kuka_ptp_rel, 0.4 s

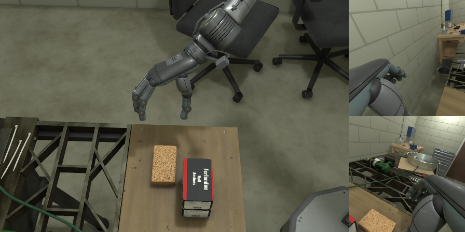R joints -21 67 108 29 -35 74, 487 -635 146, 34 22 -92, 79 -59 15, 88, tips 18 3 148, 25 109 149, 5 109 149, -15 109 145, -33 111 128. L joints 49 -11 114 -5 -108 28, 686 13 421, 20 -36 -91, -98 -10 -17, 114, tips 18 13 147, 25 -124 148, 5 -124 149, -15 -125 145, -33 -123 122. Torso joints 918. Camera 838 -229 870, -41 -43 -81, -73 68 1

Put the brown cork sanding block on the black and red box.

R: PTP_REL {A1 2.06, A2 -4.87, A3 -0.54, A4 -2.92, A5 -2.04, A6 -0.75}
R: GRIP(84.3)
R: SET_thumb({thumb_x -0.3, thumb_y 2.3, thumb_z 0.0})
R: SET_middle({middle_x 0.0, middle_y -1.3, middle_z 0.0})
R: SET_ring({ring_x 0.0, ring_y -2.8, ring_z 0.0})
R: SET_little({little_x 0.5, little_y -2.1, little_z 0.3})
L: PTP_REL {A1 0.03, A2 0.03, A3 -0.05, A4 0.03, A5 0.01, A6 0.03}
